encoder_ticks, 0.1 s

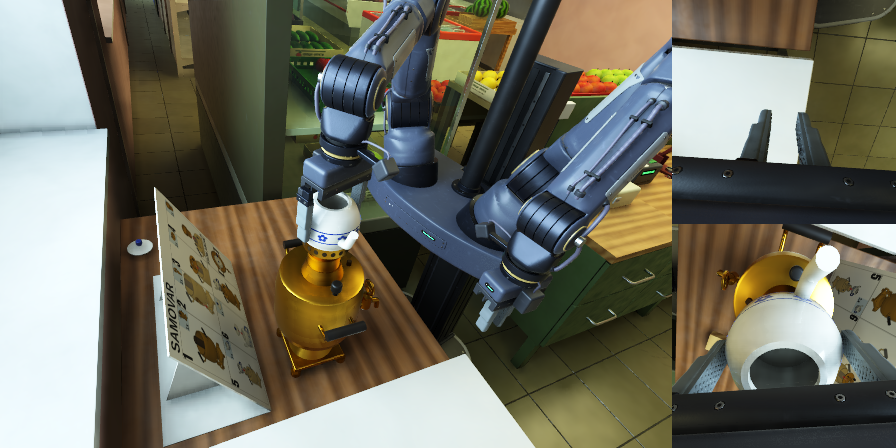R joints -48 53 -23 64 1 76 111, 505 72 367, 0 -1 -100, 99 17 0, 110. L joints 9 10 -11 129 -29 38 81, 307 316 244, -1 0 -100, -98 21 1, 24. Torso joints 573. Base. Camera 834 453 752, -53 -59 -61, -80 58 14
1505,2649,1782,2774,2059,2918,3314,110,2150,2157,1928,3519,1718,2485,2971,24,573,0,0,2048

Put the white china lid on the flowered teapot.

1503,2645,1782,2760,2059,2936,3315,110,2150,2157,1928,3520,1718,2485,2971,24,573,0,0,2048
